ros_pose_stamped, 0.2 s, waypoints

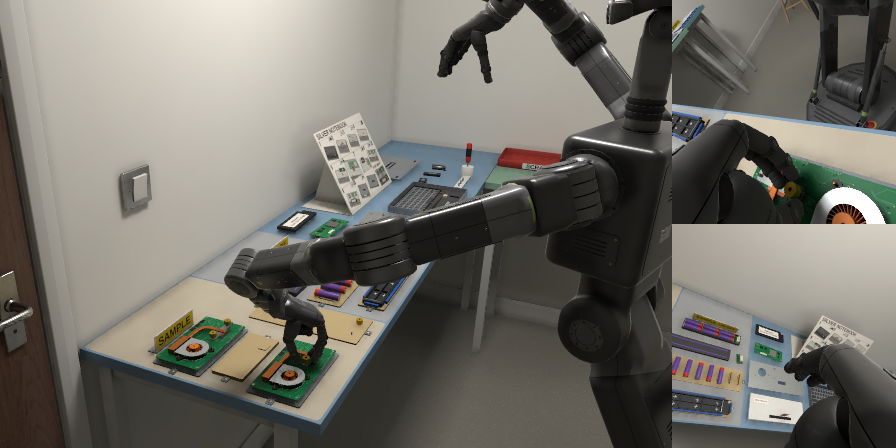R 371 8 551, 0 0 -100, 100 0 0, 96, tips 15 -12 123, 21 106 124, 4 106 125, -13 107 122, -28 104 102. L 375 465 38, -1 0 -100, 34 94 -1, 17, tips 15 -31 124, 24 -63 125, 6 -63 126, -10 -42 58, -22 -41 52. Base. Camera -378 1147 725, 65 -66 -37, -70 -71 3
right_pose: {position: {x: 0.3710, y: 0.0077, z: 0.5508}, orientation: {x: -0.706, y: -0.708, z: 0.001, w: 0.000}}
right_gripper: {position: 0.0960}
right_thumb: {thumb_x: 0.0149, thumb_y: -0.0120, thumb_z: 0.1231}
right_index: {index_x: 0.0211, index_y: 0.1056, index_z: 0.1242}
right_middle: {middle_x: 0.0039, middle_y: 0.1063, middle_z: 0.1253}
right_ring: {ring_x: -0.0126, ring_y: 0.1067, ring_z: 0.1216}
right_little: {little_x: -0.0282, little_y: 0.1044, little_z: 0.1022}
left_pose: {position: {x: 0.3753, y: 0.4655, z: 0.0381}, orientation: {x: -0.174, y: -0.985, z: 0.002, w: 0.004}}
left_gripper: {position: 0.0165}
left_thumb: {thumb_x: 0.0151, thumb_y: -0.0314, thumb_z: 0.1240}
left_index: {index_x: 0.0239, index_y: -0.0628, index_z: 0.1253}
left_middle: {middle_x: 0.0063, middle_y: -0.0631, middle_z: 0.1256}
left_ring: {ring_x: -0.0098, ring_y: -0.0419, ring_z: 0.0578}
left_little: {little_x: -0.0218, little_y: -0.0407, little_z: 0.0522}
base: {forward: 0.0000, left: 0.0000, turn_left: 0.000}

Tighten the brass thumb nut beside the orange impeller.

right_pose: {position: {x: 0.3704, y: 0.0074, z: 0.5511}, orientation: {x: -0.706, y: -0.708, z: 0.001, w: 0.000}}
left_pose: {position: {x: 0.3738, y: 0.4661, z: 0.0387}, orientation: {x: 0.105, y: -0.994, z: 0.003, w: 0.004}}
left_gripper: {position: 0.0173}
left_thumb: {thumb_x: 0.0153, thumb_y: -0.0312, thumb_z: 0.1241}
left_index: {index_x: 0.0238, index_y: -0.0634, index_z: 0.1254}
left_middle: {middle_x: 0.0063, middle_y: -0.0638, middle_z: 0.1257}
left_ring: {ring_x: -0.0098, ring_y: -0.0409, ring_z: 0.0648}
left_little: {little_x: -0.0208, little_y: -0.0387, little_z: 0.0562}
